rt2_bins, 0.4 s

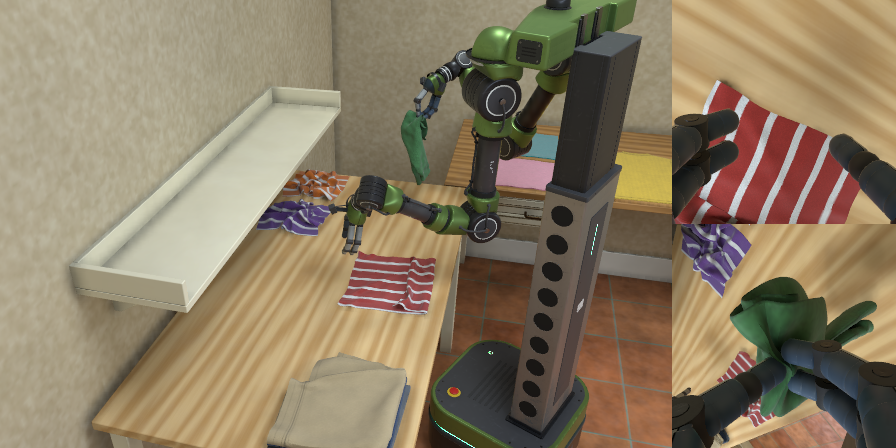R 543 -159 337, 15 51 -85, -25 -81 -53, 0, tips 0 -7 142, 12 7 144, -12 8 145. L 375 453 171, 24 12 -96, 74 -67 11, 60, tips 0 39 146, 12 -37 147, -12 -38 147. Base. Camera -659 1669 1182, 57 -64 -51, -76 -65 -2

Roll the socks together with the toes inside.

0 125 129 128 122 121 124 255 128 128 128 128 128 128 128 128 128 128 128 128 128 128 128 133 128 128 128 128 128 128 128 128 128 128 128 128
